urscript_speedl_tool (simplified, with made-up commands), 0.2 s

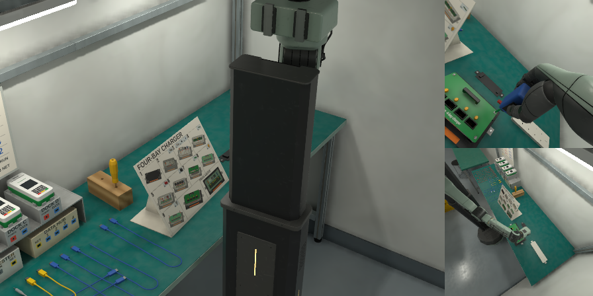R 204 1202 2285, 0 100 2, -91 0 41, 35, tips 26 27 149, 31 82 150, 7 81 149, -14 52 67. Base. Camera 1428, 0 53 85, 100 0 0

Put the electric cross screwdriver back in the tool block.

speedl(in_tool([-0.001, -0.003, -0.011, 0.00, 0.01, -0.70]), a=5)
rq_move(212)
set_thumb([-0.007, -0.002, 0.004])
set_index([-0.005, -0.003, -0.001])
set_middle([0.000, 0.000, 0.000])
set_ring([0.000, 0.000, 0.000])
set_base([0.000, 0.000, 0.00])
